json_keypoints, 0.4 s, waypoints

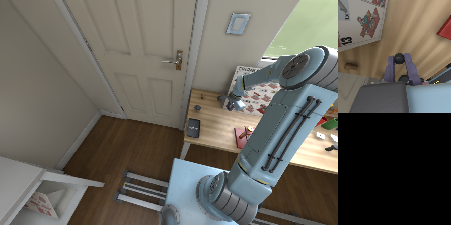R 559 -70 90, 1 0 -100, -86 -51 -1, 19. Base. Camera 12 201 660, 58 14 -80, 23 -97 0
{"arm": {"points": [558.3, -69.8, 209.6, 576.4, -60.1, 89.8, 542.6, -80.4, 89.5]}, "base": [0.0, 0.0, 0.000]}

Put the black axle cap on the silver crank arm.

{"arm": {"points": [486.8, -179.8, 267.7, 496.1, -175.1, 147.8, 479.0, -185.4, 147.7]}}
